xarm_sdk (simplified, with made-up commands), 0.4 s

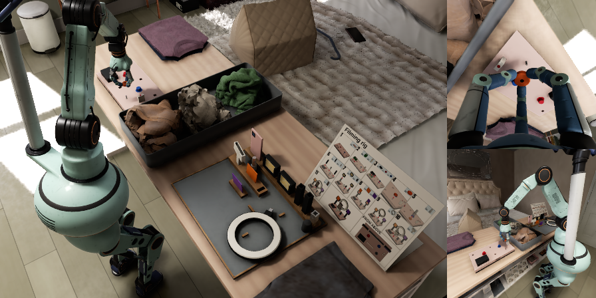R 372 251 939, -1 1 -100, 5 100 1, 23, tips 0 -18 146, 17 8 146, -19 11 146. Base. Camera -498 -999 2098, 53 42 -74, 62 -78 -1
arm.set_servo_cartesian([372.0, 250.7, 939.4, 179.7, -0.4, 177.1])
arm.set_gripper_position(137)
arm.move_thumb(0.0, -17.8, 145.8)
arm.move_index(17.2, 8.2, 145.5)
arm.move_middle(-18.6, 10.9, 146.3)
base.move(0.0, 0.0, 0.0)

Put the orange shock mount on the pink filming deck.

arm.set_servo_cartesian([373.4, 266.7, 882.0, 179.5, -0.1, 177.8])
arm.set_gripper_position(48)
arm.move_thumb(0.0, -10.6, 142.7)
arm.move_index(7.3, 5.9, 141.5)
arm.move_middle(-8.0, 4.8, 141.3)
